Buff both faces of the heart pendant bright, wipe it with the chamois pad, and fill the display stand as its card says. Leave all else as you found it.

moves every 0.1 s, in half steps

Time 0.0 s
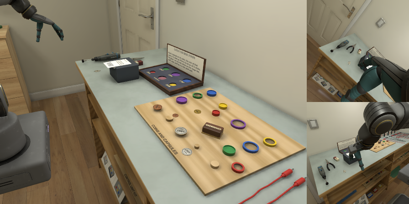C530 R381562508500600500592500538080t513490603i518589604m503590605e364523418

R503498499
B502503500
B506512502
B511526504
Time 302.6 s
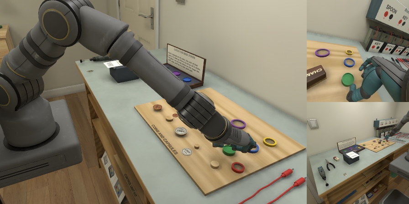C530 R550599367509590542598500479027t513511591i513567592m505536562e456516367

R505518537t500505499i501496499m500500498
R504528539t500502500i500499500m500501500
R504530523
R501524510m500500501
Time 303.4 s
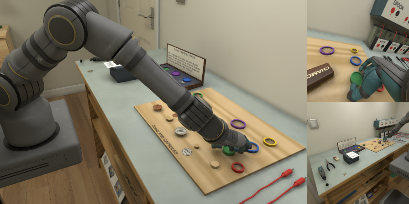C530 R551605373509590542598500479024t513514591i513565592m505536562e458518367

Rt500503500i500497500
Rt501505500i501495500
Ri501495500
hold
hold
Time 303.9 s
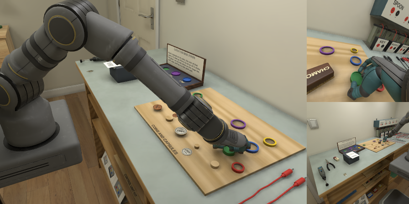C530 R551605373509590542598500479018t514518591i514561592m505536562e458518367

Rt499498499i500498499
Rt499500499i500496499m500500498
Rm500500497
R500498500t500503500
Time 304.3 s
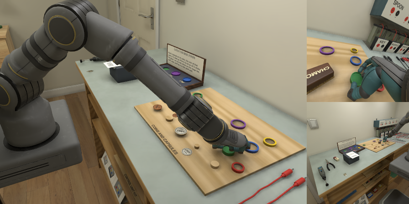C530 R551605373509590542598500479019t513516590i514559591m505536561e458518367

R500492500m500500497
R500482504t501502499
R493460533m500500498
R486442567
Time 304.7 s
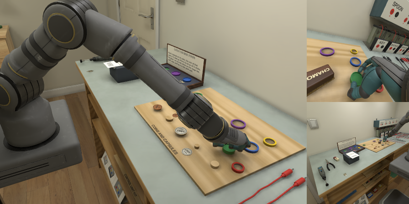C530 R551604373509590542598500479018t514517591i514560592m505537558e457517368

R477440604498500499500
R471450623
R469464636
R469472640
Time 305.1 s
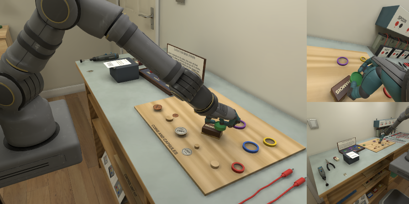C530 R547594391509591541598500479018t514517591i514560592m505536557e452509378

R468480642
R468484642
R468486642
R468488642
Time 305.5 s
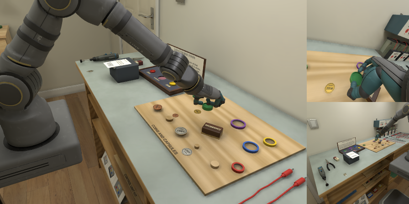C530 R542592411509591541598500479018t514517591i514560592m505536557e447506389

R469490640
R468494642
R469496643
R468496645
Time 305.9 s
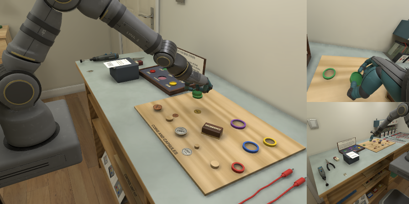C530 R537590435509591541598500479018t514517591i514560592m505536557e442507405

R467498646
R466498645
R466502645
R467502644
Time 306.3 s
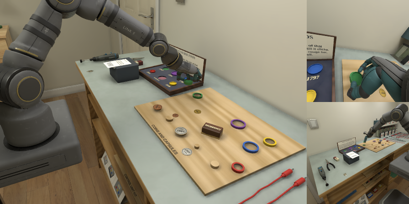C530 R532590455509591541598500479018t514517591i514560592m505536557e435513422

R468506642
R468508642t499501499
R468512642
R469518640t499502499i501496499
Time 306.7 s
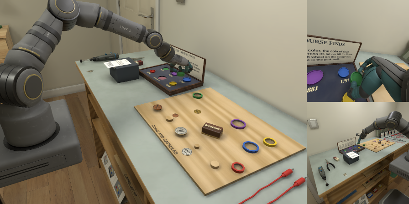C530 R526592481509591541598500479018t514517591i514560592m505536557e428524435

R470530634m500500499
R472540622t499503499
R481536585i501495498m500501498
R487522548
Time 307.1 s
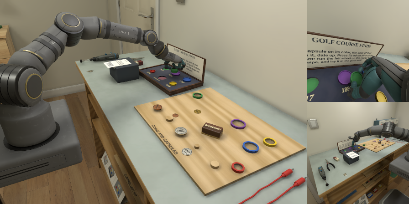C530 R522597501509591541598500479018t513517591i514560592m505537556e428538442

R496508516m500501498
Rt500502499
Rt500501500i500496499m500499500
Rt500501499m500499501
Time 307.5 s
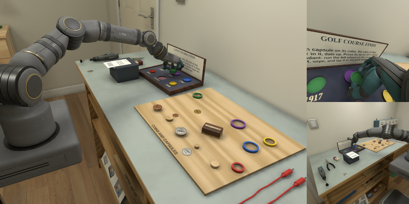C530 R521598503509591541598500479018t513517591i514560592m505538555e428540443

Rm500499502
R502498496i500497499
R501498494
hold
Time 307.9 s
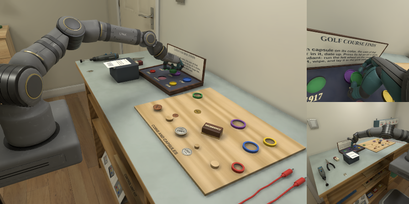C530 R521598503509591541598500479018t514517591i514560592m505536556e428540443

hold
hold
hold
B500504500
B500517500
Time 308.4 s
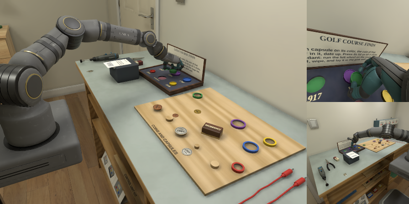C530 R521598503509591541598500479018t513517591i514560592m505537556e428540443

B501533499
R498500504500500500500 B501544499
B501545499
B501535499
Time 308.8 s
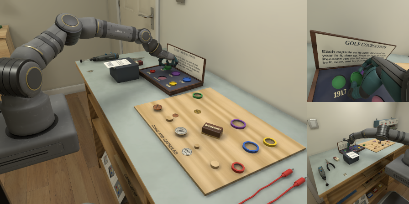C530 R515598517509591541598500479018t513517591i514560592m505537556e421540457

B501519499
hold
hold
hold
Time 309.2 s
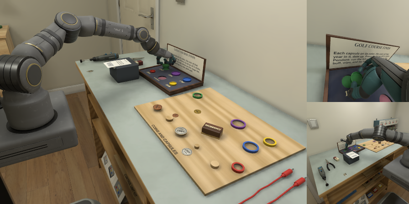C530 R514598520509591542598500479018t514517591i514560592m505537556e420539461

hold
hold
hold
R498510517
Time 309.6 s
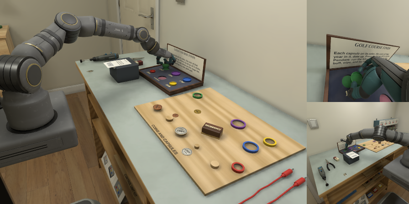C530 R513598521509591541598500479018t514517591i514560592m505537556e420540461

R496520532
R498526533
R504520518
R506514506
